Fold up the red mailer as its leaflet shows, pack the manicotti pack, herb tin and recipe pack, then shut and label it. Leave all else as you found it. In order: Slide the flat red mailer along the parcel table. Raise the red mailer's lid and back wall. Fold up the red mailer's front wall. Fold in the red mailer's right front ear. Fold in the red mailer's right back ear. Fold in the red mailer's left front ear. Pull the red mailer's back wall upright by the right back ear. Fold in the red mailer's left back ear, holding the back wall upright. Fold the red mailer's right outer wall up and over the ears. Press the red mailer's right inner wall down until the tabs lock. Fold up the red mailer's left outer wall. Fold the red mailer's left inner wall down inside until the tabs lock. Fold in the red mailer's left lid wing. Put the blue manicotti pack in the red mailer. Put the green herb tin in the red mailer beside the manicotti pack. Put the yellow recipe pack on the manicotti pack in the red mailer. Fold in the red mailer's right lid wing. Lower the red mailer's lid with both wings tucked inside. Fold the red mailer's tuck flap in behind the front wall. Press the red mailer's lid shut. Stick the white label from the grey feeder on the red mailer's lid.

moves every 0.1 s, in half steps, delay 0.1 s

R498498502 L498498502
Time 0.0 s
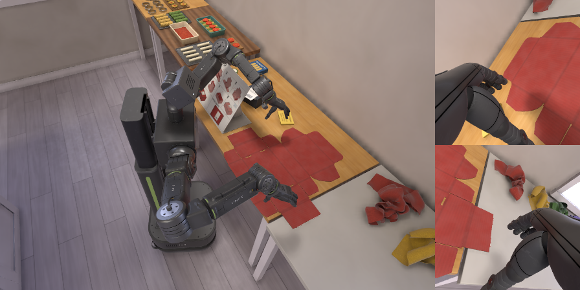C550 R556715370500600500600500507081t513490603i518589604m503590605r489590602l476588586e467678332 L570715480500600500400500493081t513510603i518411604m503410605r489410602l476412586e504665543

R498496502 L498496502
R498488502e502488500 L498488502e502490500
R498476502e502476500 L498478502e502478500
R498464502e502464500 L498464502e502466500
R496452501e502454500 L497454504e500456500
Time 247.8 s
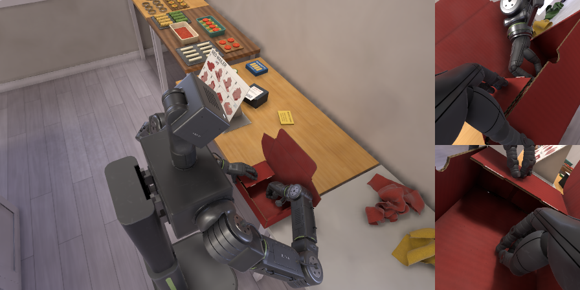C550 R557759397478597499464493593000t512535601i519541605m503539603r490539600l477544592e562706306 L530745410547588499412547503081t513509603i518414605m503411605r490410602l477412586e423711445

Lt499496501i500495498
Lt499497501
hold
Lt499498500i500496498
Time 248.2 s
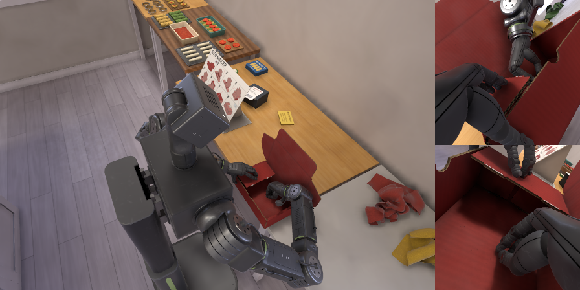C550 R557759397478597499464493593000t512535601i519541605m503539603r490539600l477544592e562706306 L530745410547588499412547503081t513509603i518412604m503410605r490410602l477412586e423711445

hold
Lt499497501m501500501
Lt499498501
hold
Li501496498
hold
hold
Li500498499m500501500
Li500499500
Li499500500
Rm499504503
hold
Lm499501500
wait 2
Li501500500
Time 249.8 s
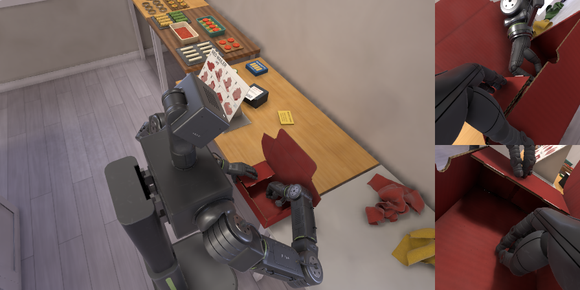C550 R557759397478597499464493593000t512535601i519541605m503539603r490539600l477544592e562706306 L530745410547588499412547503081t513508603i518410604m503410605r490410602l477412586e423711445

Lt500498500
Lm500501500
hold
hold
Lt499498500m501501501
Li500501500
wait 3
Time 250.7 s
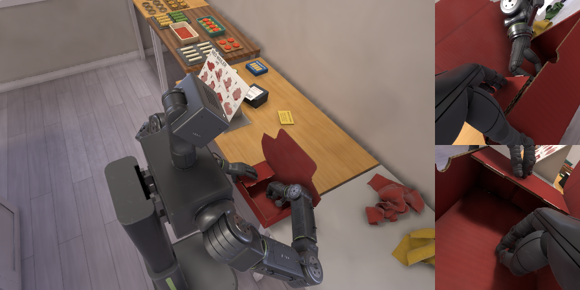C550 R557759397478597499464493593000t512535601i519541605m503539603r490539600l477544592e562706306 L530745410547588499412547503081t513508603i518411604m503410605r490410602l477412586e423711445

Lm500502500
hold
hold
hold
hold
hold
Lm499501500
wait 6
Lt499498500m500501501
hold
hold
hold
Lm501502500
Rt500500501
hold
hold
hold
hold
Lt498498500
L500500498501504504500
Rt500500499 L496500497501514516500
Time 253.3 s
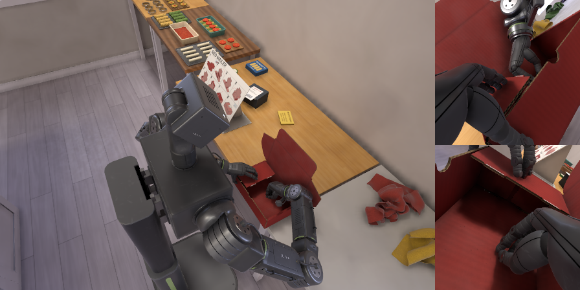C550 R557759397478597499464493593000t512536602i519541605m503539603r490539600l477544592e562706306 L530745410547588499412547503081t513508603i518411604m504410605r490410602l477412586e423710446

L490502498503524527500
Rm499503503 L487502502504528533500t499499501
L485502503506532534500t500502501m500502501
L484500507507534532500t501504501
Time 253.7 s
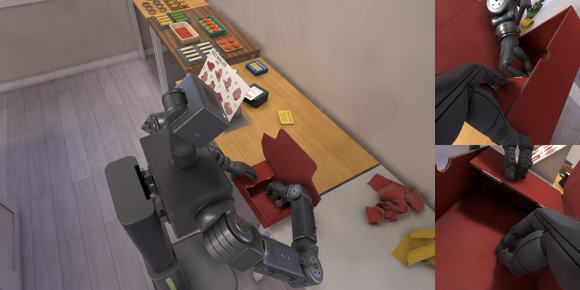C550 R557759397478597499464493593000t512535601i519541605m503538603r490539600l477544592e562706306 L528745410531595495407532518081t512507603i518411604m504409605r490410602l477412586e431704458

L484500509507536530500
L485500514507538528500t501502500
L487500514508540524500
L495502515507542519500m500504500
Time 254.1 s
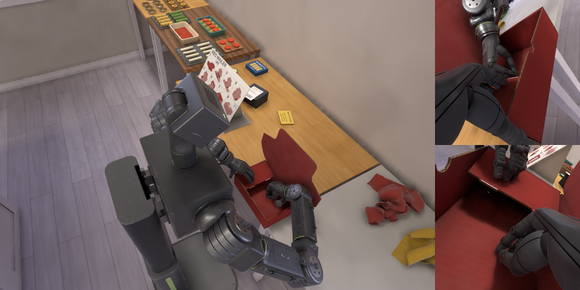C550 R557759397478597499464493593000t512535601i519541605m503538603r490539600l477544592e562706306 L524745412514599495410515540081t513510603i518411604m503409605r490410602l477412586e438694468

L503504517506542513500
L511506520504544511500
L519508520503544507500t500496501i500505501m500507500r500505500l500503502
L531512522501546504500r500506500
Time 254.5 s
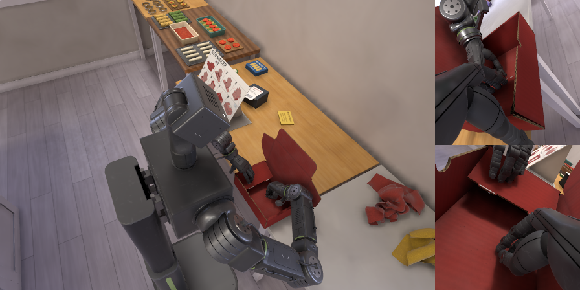C550 R557759397478597499464493593000t512535601i519541605m503538603r490539600l477544592e562706306 L525746416507600496422508562081t513510604i518412604m504410605r490411602l477413586e445688473

Rt500500501 L541514520498544500500t500495501i500505501m500502500l500504502
L551516521496544497500i500502501m499504501l500502501
L550516517496540497500t500495500i500504501m499501501l500503501
L539514511498528500500t500491500i499502501l500506503
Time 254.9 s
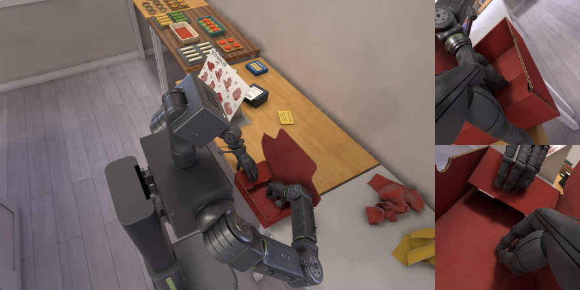C550 R557759397478597499464493593000t512535601i519541605m503538603r490539600l477544592e562706306 L532748419506600492442510581076t513504605i518416605m504414605r490415602l477417588e454689474

L526514505502516500500t500488500i499501500
L518512503t500489500l500509503
L516512503504504501500t500495500i500504501m500502500r500502501l500499500
L514512502504504503500i500505501m500503500
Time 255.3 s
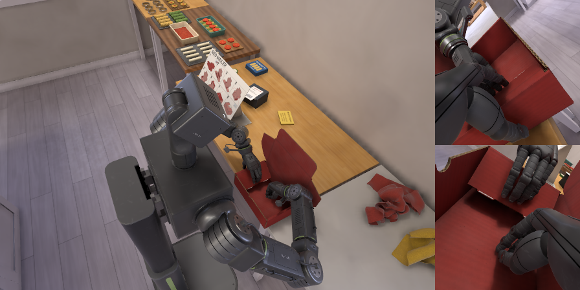C550 R557759397477597499464493593000t512535602i519541605m503538603r490539600l477544592e562706306 L536750420505600492448509585064t513492605i518416605m503414605r490416602l477425591e459691473

L514512500504504503500t500495500i500510501m500508500l500498499
L514512500504504503500i499509500l500503501
L514512502r500499500l500503501
L509510506t500496500i499506500m500504500l500502500
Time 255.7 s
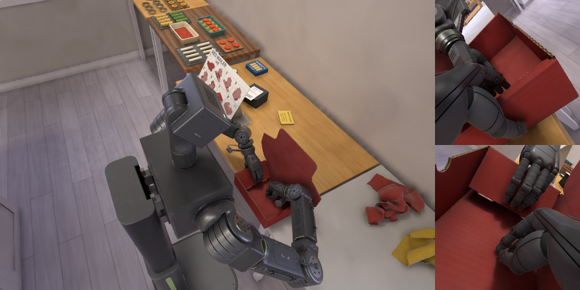C550 R557759397477597499464493593000t512535602i519541605m503538603r490539600l477544592e562706306 L538752421504600494450507586053t513488605i518423605m503421605r490417603l477426592e462692472

L503508507504500501500t500495499i499506500l500502500
Rm500503503 L501508508m500503500
L499508508504500503500t500496499i500506500m500503500l499500499
L498508510t499497500i500507500m500504500l499500499
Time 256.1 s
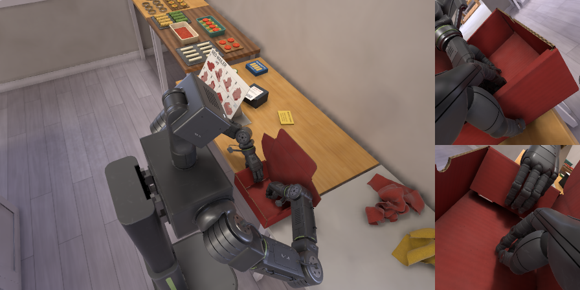C550 R557759397477597499464493593000t512535602i519541605m503538603r490539600l477544592e562706306 L539754422503600495450506587046t513484604i518426605m503424605r490416603l478430593e462692472

L499508508t500497500l499500499
L499508508502500500500t500497500i499506500m500503500l499500498
L499506508504500501500t500497500i499506500m500503500l499500498
Rt499500499 L498506510t500497500i499506500m500503500l499501498
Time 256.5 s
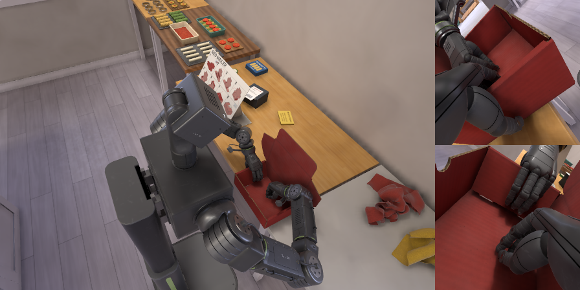C550 R557759397478597499464493593000t512535602i519541605m503538603r490539600l477544592e562706306 L538755424502600496450505587040t513481604i518429605m503427605r490416603l478433593e462692472

L499506508m500503500
Ri500498500m499504503 Lt500497500i500506500m500503500l500501500
Lt500496499i500507499m500503499l500502500
Lt500495498i500507499m500504499
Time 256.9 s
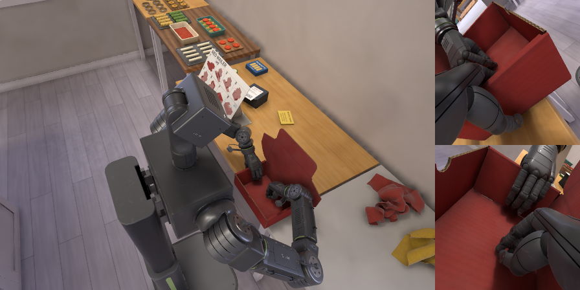C550 R557759397477597499464493593000t512535601i519541605m503538603r490539600l477544592e562706306 L538756425502600497450504587033t513477604i518432605m504430605r490416603l477434592e461692472

R500500498500500500500i499498499 L500500498t500494498i499508499m500504499l500503500
Lt500494499i499508499m500504500
Rm499503503 L500498498t500495499
Lt501493498i500508499m500503500l500502500
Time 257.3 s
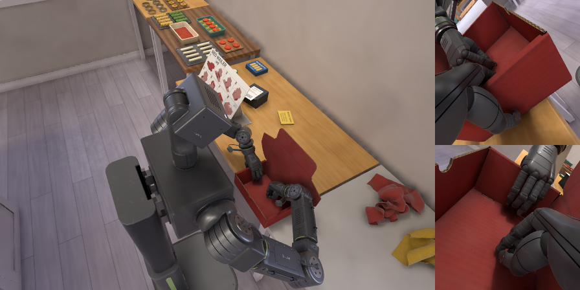C550 R557759397478598499464493593000t512535601i519541605m503540604r490540601l477544592e563706306 L538756425502600497450504587026t513473603i517436605m504434605r490416603l477436592e461692472

Lt501491498i500508499m500503500r500501500
R497508493 Lt501489497i500509499m500503500
R496516489m500502501 L500498500t501488497i500509499m500504500l500501500
R494520489 L502496500t502487495i500511498m500505499r500501500l500502500
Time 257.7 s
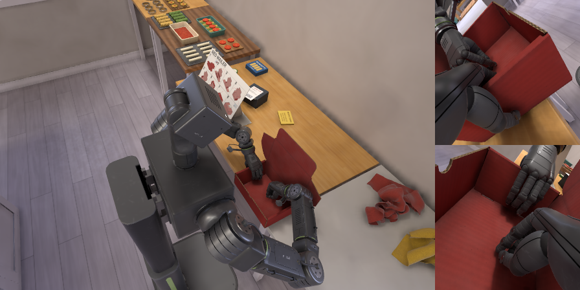C550 R557759397478598499464492593000t512535601i519541605m503539604r490541601l477544592e562706306 L538756425502600497450504587024t513472603i518436605m503435605r490417603l477438592e461692472

R496520489 Lt502486495i500512498m500506499
R496520489t500500501m500501502 L502496500t502485494i499513497r500502500l500501500
L502494500t501484494i499514497m500506498l500501500
Rt500501500 Lt501483493m500507498r500502500
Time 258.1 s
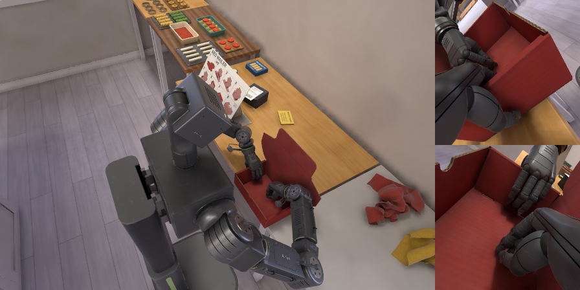C550 R557759397479598500464492593000t512534602i519541605m503539603r490541601l477544592e562706305 L538756425502600497450504587023t514472603i518437605m504435605r490419603l477438592e461692472

Lt501482493i500515497r500502500
Lt502480492m500507498r500502500
Rm500502502 Lt502479491i499516496m500508498r500503500
Lt502478490i499517496l500502500
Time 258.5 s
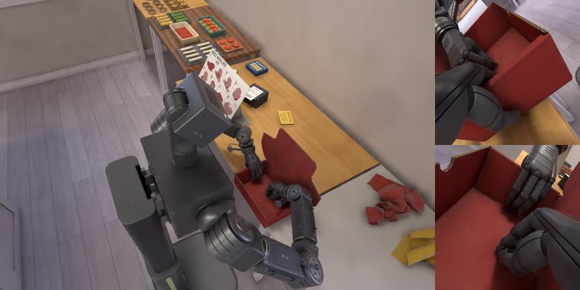C550 R557759398479598500464492593000t512535601i519541605m503539603r490540601l477544592e562706305 L538756425502600497450504587022t514471603i518437605m504436605r490421603l477438592e461692472

L500494498
Lt502476489i499518496m500509498r500503500
Lt502475488i499518495r500503500l500502500
Lt503474487i499518495m500508498r500503500
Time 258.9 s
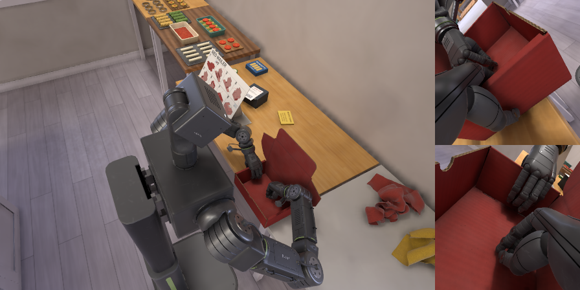C550 R557759398479598500464492593000t512535601i519541605m503539603r490540600l477544592e562706305 L538756426502600497450504587016t514469603i518441605m503440605r490424603l477440592e461692472

L503494496t503473486i499518495m500508498r500504500
Lt503472485m500508498r500504500l500502500
Rt500501500 Lt503472484i499517494m500508497r500504499
Rm499504503 Lt503472483i499517494m500507498r500505499
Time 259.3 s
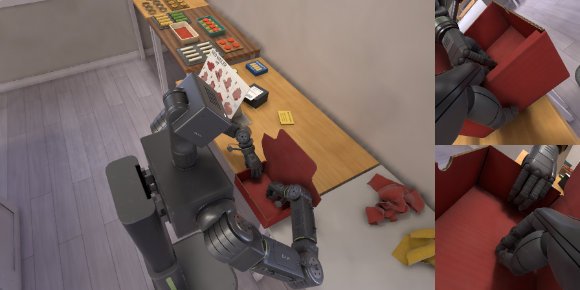C550 R557759397479598500464492593000t512534602i519541605m504536602r490538599l477544592e562706305 L538756426502600497450503587005t514464602i517447604m503446604r490429602l477442592e461692472

Lt503473483i500515494m500507498r500505499l500502500
Rt500501499 Lt502480489i500511496m500504499r500503500l500501500
L503496492498498500500t501494497i500503499m500501499r500499500l499500500
L502500490t500501500i499499500m500499500r500496501l500498500
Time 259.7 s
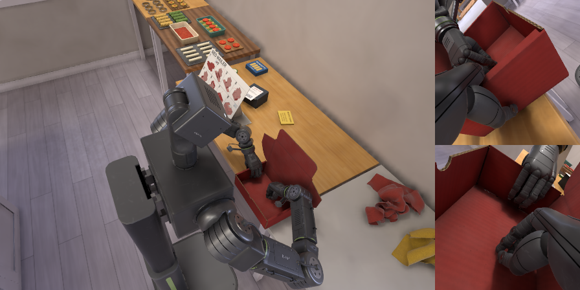C550 R557759397479598500464492593000t512534601i519541605m503536602r490538599l477544592e562706305 L538756426502600497450504587005t514465602i518448604m503447604r490433602l477443592e461692472

L502502490496498497500t500501500i500498500m500498500r500495500l500497500
L500504490t500500499i500497500m500497500r500495500l500497500
Lt500500499i500497500m500496500r500496500l500497500
L499504494t500507500i500493500m500493500r500493500l500494500
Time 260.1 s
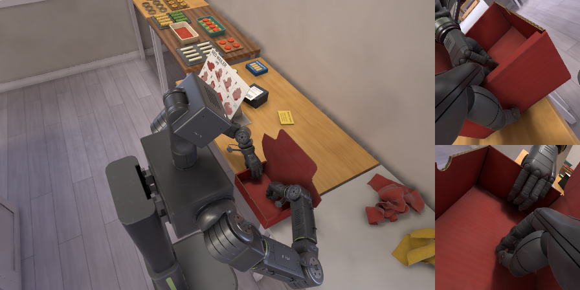C550 R557759397479598500464492593000t513534601i519541605m503536602r490538599l477544592e562706305 L538756425503600495449506586013t513470603i517445604m503444603r490427602l477440592e461692472

Rm499505504 Lt500512501i500494501m500493501r500496500l500495500
Lt499507502i500501501m500501502r500504500l499504500
Lt499505502i500503501m500502502r500505500l499504500
Lt499502501i500504500m500504501r499505500l500505500
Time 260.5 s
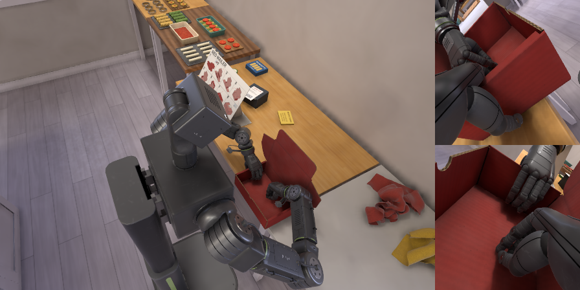C550 R557759397479598500464492593000t513534601i519541605m503537602r490538599l477544592e562706305 L538756424503600495449506586025t513479604i517443605m503441605r490427602l477440592e461693471

Lt500502500i500505500m500505500r499505500l500505500
Li500505500m500506500r500505500l500505500
Li500505500m500506500r500505500l500505500
Li500505500m500506500r500505500l500506500
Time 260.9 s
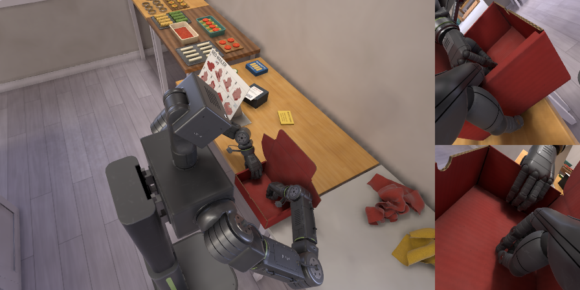C550 R557759397479598500464492593000t513534601i519541605m503537602r490538599l477544592e562706305 L538756424503600495449506586021t513481604i517448605m503447606r489433602l477445592e461693471

Li500505500m500506500r500505500l500505500
Li500505500m500506500r500505500l500505500
Li500506500m500506500r500505500l500506500
Lt500494499i500503499m500502499r500508500l500506500
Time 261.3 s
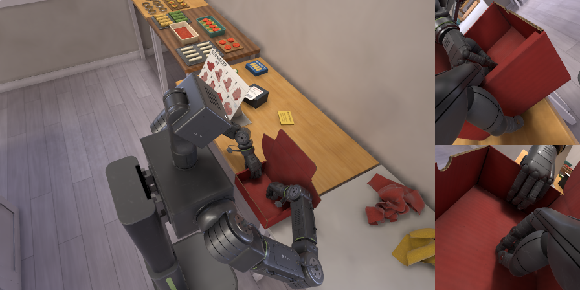C550 R557759397479598500464492593000t513534601i519541605m503537602r490538599l477544592e562706305 L538756424503600495449506586016t513481604i517453606m503452606r489439602l477451592e461693471

L500500500t502481495i500509496m501504497r500512500l501502499
Rt500501500m499505504 Lt504468487i499515491m501508494r500516500l501504499
Lt505466482i499519489m501510494r500513500
Lt504470483
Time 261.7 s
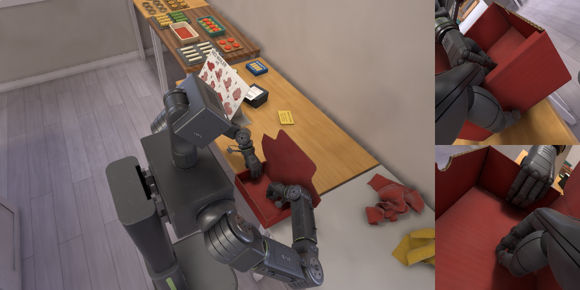C550 R557759397479598500464492593000t512534601i519541605m503537602r490538599l477544592e562706305 L538757424503600495450506586004t513471602i519455604m504454604r489453603l477453592e461693471

Lt504469482i497521489m500512494r501507497l501504499
Lr502509496l501505498
hold
Lt505468482m503511495r501507497
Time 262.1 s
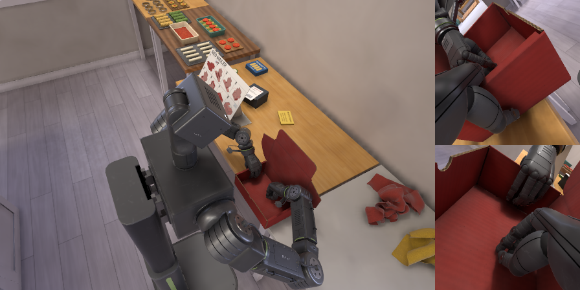C550 R557759397479598500464492593000t512534601i519541605m503537602r490538599l477544592e562706305 L538757424503600495450506586003t513471603i518456605m501455604r489454603l476454592e461693471

L500500502
Rt500500499
hold
hold
Rt500501500
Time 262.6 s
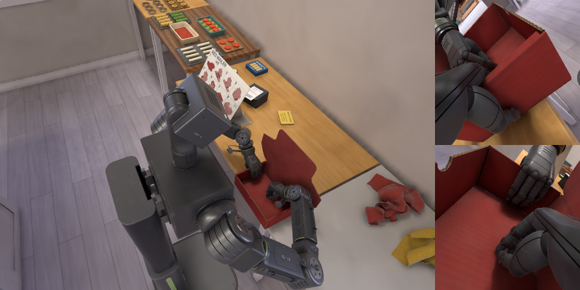C550 R557759397479598500464492593000t512533601i519540605m503537602r490538599l477544592e562706305 L538756424503600495450505587003t513471603i518456605m504455605r489454603l476454592e461693471

L500496502
hold
L500494502
hold
hold
Lr502508496
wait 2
L500502502494498497500
L498510502491498494500
L498516502487498492500
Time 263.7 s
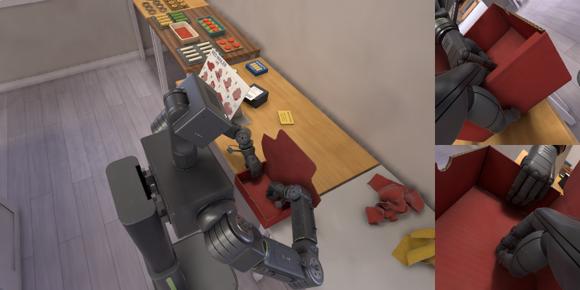C550 R557759397479598500464492593000t512533601i519540605m503537602r490538599l477544592e562706305 L538757424503600494450507586003t513472603i518456605m504455605r490455603l476454592e460693471

L498522502487498492500t503474488i499515493m500508496r500505498l501502499
L499524504t501491497i500505498m500503499r500502499l500501500
L497524504t500501500i500499500m500499500r500499500l500499500
L497524506500498502500t500501500i501498500m500498500r500498500l500499500
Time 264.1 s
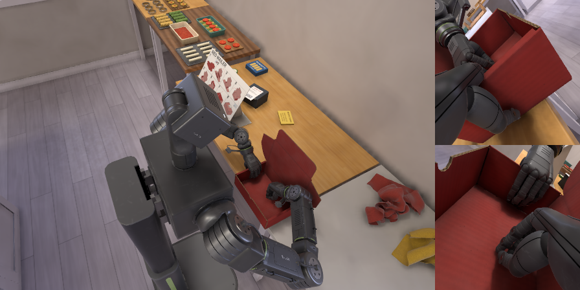C550 R557759397479598500464492593000t512533601i519540605m503537602r490539600l477544592e562706306 L538757424508599488451514586004t513473603i517456605m504455605r489454603l476453592e459694471

Lt500501500i500498500m500497500r500498500l500498500
L495522507501498504500t500501500i500497500m500497500r500497500l500498500
Rm499504503 L494522509t500502500i500497500m500497500r501497500l501497500
Ll500497500
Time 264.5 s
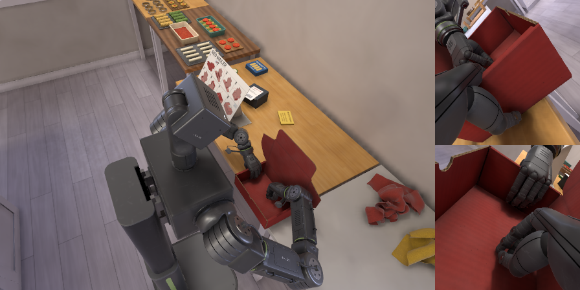C550 R557759397479598500464492593000t512534601i519540605m503538603r490539600l477544592e562706305 L538758424508599490450512586010t513475603i518453605m504452605r489452603l476451592e459694471

L495522507
Lt500499500r500499500
hold
hold
R496518497501502496500 L495492505497498506500t500503500i500492500m500492500r500492500l501493500
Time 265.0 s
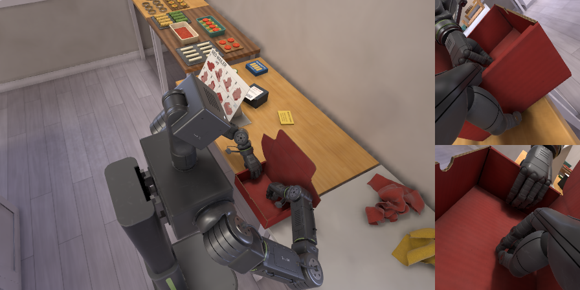C550 R557759397479598500464492593000t512534601i519540605m503538603r490539600l477544592e562706305 L538758424508599492450511586012t513475603i518451605m504450605r490449603l476448592e459694471

R496518497502506488500 L495462503499498508500t500504501
R498518498505508481500m500503503 L498432500501498506500l501493500
R500518498506508479500t500502500 L501412494503500505500r499498500
R502518498508508477500 L501408492505500505500i500498501
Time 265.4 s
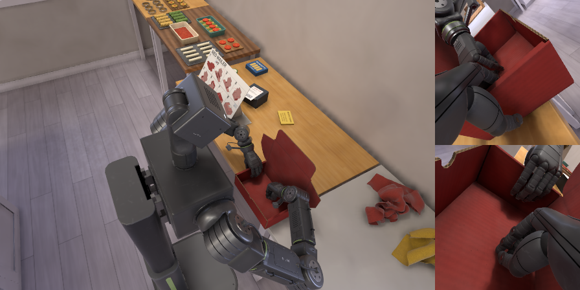C550 R557759397488599504466492594000t512533601i518539604m504537602r490540601l477544592e562706302 L538749425505600493449508586023t513479604i518444605m504443605r490442603l477441592e459690473

R504518499506508479500 L500410498t500497501i500501501m500502501r499504499l500503500
R507518497505506485500t501509497i499497499m499502501 L491420527499492506500t500496500i500504500m500504500r500506499l500505500
Rt503523490i498489496m500498499 L480434553492486509500t500496500i500506500m500505500r500506500l500505500
Rt506535479i497482490m501493496 L477454563483472513500t499495500i500506500m500506500r500505500l500506500
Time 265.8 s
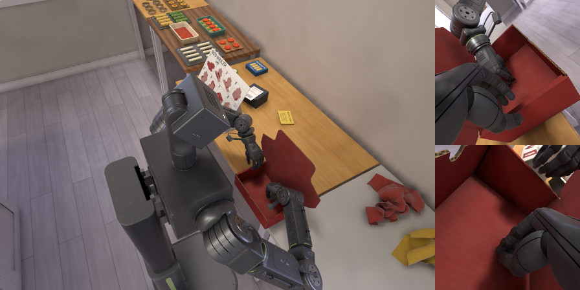C550 R558759398498600508469492595000t511535601i518538604m503538603r490542602l477544592e561707300 L536734428502600494446506584017t513476604i518446605m504446605r489447602l476445592e456683476

Rt507534479i498482490 L480470555474464518500i500505500m500505500r500505500l500506500
R503518496i498482490 L486482544472456521500t500496500i500506500m500505500r500505500l501506500
Rm501492496 L489488539470454521500t500496500i500506500m500505500r500505500l501506500e464472506
L489490537472452521500t500495500i500506500m500505500r500505500l500506500
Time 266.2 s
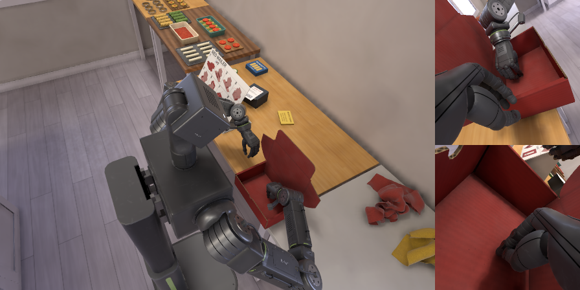C550 R558759398498600508469492595000t511540601i517537604m503539603r490542602l477544592e561707300 L533730436494597478427511567006t513471604i518453606m504452605r489453602l477452592e449678478

Rt507531480 L489490537470452521500i500506500m500505500r500505500
Rt506528482i499485491m500493496 L495490538470452519500t500495500m500505500
Rt504521488i499489495m500495498 L503492541471452517500t500495500
Rt502513492i500494497m499497499 L521492544469452513500t500498500m500501500
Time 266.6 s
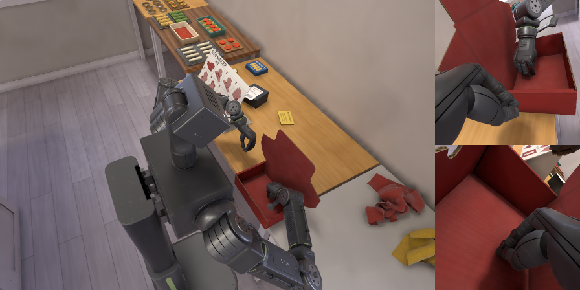C550 R558759398498600508469492595000t511540601i517537604m505540604r490542602l477544592e561707300 L531727443493591458410512541000t512467605i518458605m504458606r489457602l476456592e443674478

Rt501505497i502499500m497500501 L538494549468452509500t501494498i500502499m500502499
Rt500496500i502504501m498502502 L558494553469452505500t501496498m500501499
Rt499496500m499503503 L572494553469452501500t501495498
Ri501505502 L579496549467454500500t501494498
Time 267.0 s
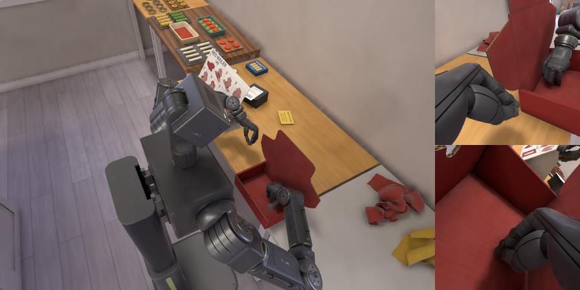C550 R558759398499600508469492595000t511538601i519537603m502540603r490542602l477544592e561707300 L540726451504581441401513511000t512467605i518460605m504459605r489458602l476456592e445676477

Rt499497500 L582498539465460504500
Ri502504502 L569502512462484509500m500501500
Ri502505502 L554504479463510516500
Rm499504503 L541506454462532518500
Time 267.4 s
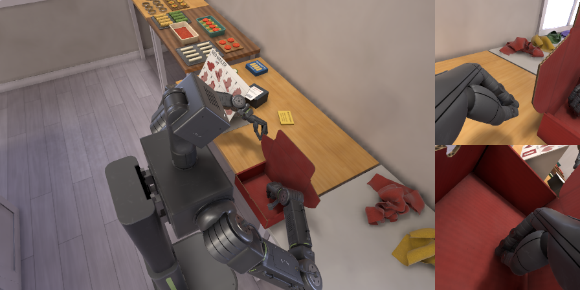C550 R558759398499600508469492595000t511537600i519536603m503539603r490542602l477544592e561707300 L552726455509566425400508496000t512467604i518460605m503459605r489458602l476456592e454684476

Rt499498500 L528506446466536518500
Ri503506502 L495504448475522506500t501495499e530520489
L463502455485502493500
Rt498498500 L441502455491486482500
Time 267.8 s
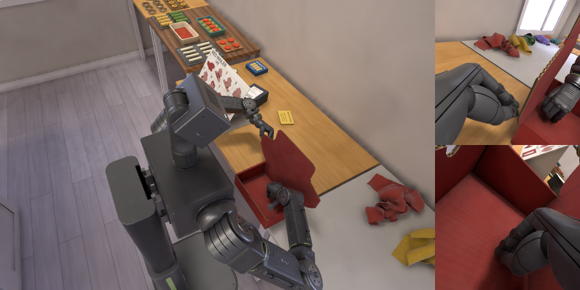C550 R558759398499600508469492595000t510536600i519536603m503539603r490542602l477544592e561707300 L553726446494552415400504509000t512467605i518460605m503459605r489458602l476456592e461688474

Ri503507502 L438502450494478477500t501496499i500499500
Rm498505504 L445504443495476471500t501497499
Rt498498500 L458504438498476467500t502493497i500502499m500502499e415524477
L473504432500478465500t504480491i499509496m500506497e431544463
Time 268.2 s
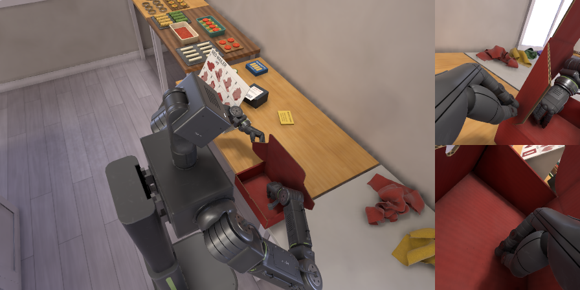C550 R558759398499600508469492595000t510536600i519535603m503539603r490542602l477544592e561707300 L544727437514549414402520496000t510465604i518459605m503458605r489458602l476456592e445689472

L488504433504480464500t507467479i498517490m501510494e443558453
Rt499498500i504508503m498506504 L499500435509484463500t506470483i498515492m501508495e461568444
L511498441513488462500t505477487i498511494m502507496e474574439
L516494444515490462500t508470478i498517490m502511493
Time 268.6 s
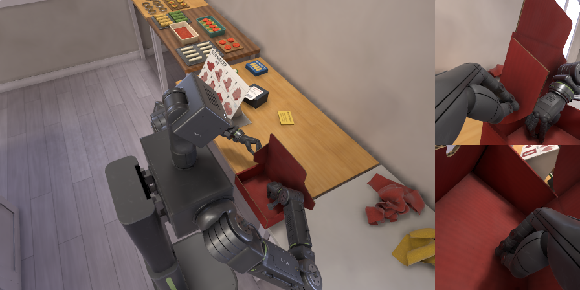C550 R558759398499600508469492595000t510535599i519536603m502539603r490542602l477544592e561707300 L543727427533548419410541487000t510459602i517462604m503458605r489458602l476456592e437700464

Rm498506504 L520492447515492462500t508469478
L522490447515492460500
L524490445517492460500
L526494446517490460500t506476484i499513493m501509495
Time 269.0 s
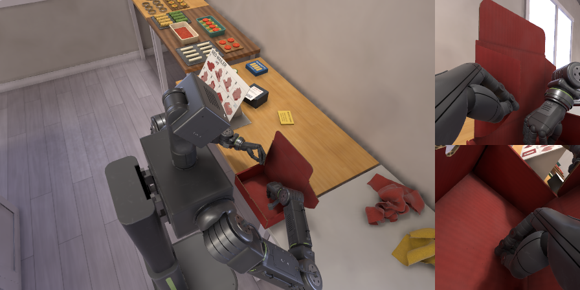C550 R558759398499600508469492595000t510535599i519536603m502539603r490542602l477544592e561707300 L547725418548546425422562488000t511458602i517462604m503458605r489458602l476456592e436711453

L525496452515490464500t504483490i500509496m500507497
L518498465510494475500t502491495i501504498m499505498
Lt502500499i503500500m497503499
Lt503503500i505498501m500502499
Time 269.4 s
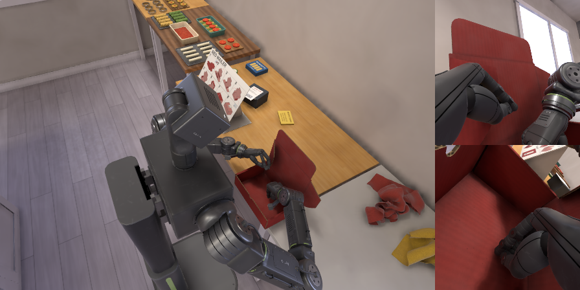C550 R558759398499600509469492595000t510535599i520537604m502539604r490542602l477544592e561707300 L551724412559542431434575490000t509460602i518463604m502456606r489459602l476456592e438719442

Lt501503500i502496501
L500500500500500500500
hold
Ri502506502
hold
